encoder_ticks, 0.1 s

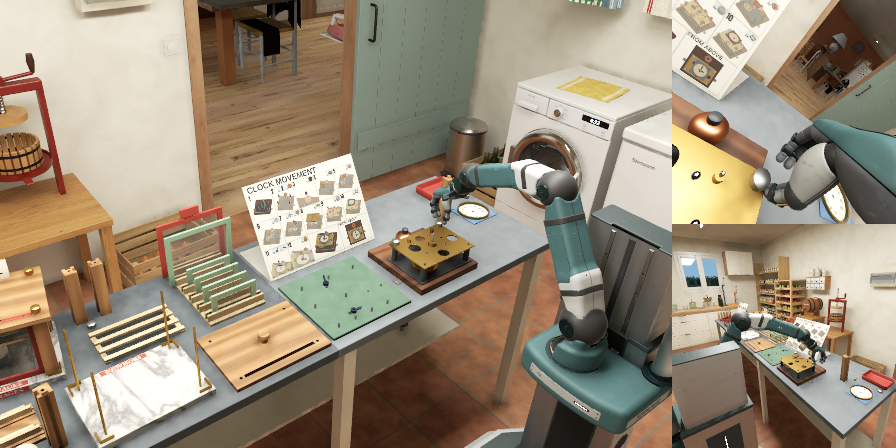R joints 102 27 89 27 0, -53 -623 108, 0 1 -100, -20 -98 -1, 32, tips 14 23 124, 21 69 125, 4 70 125. Torso joints 471. Base. Camera 1304 602 1186, -51 -68 -53, -81 59 3
3204,2354,3066,2357,2045,32,14,23,124,21,69,125,4,70,125,471,0,0,2048

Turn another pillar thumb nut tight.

3175,2358,3063,2352,2051,32,15,23,124,21,70,125,4,70,125,471,0,0,2047
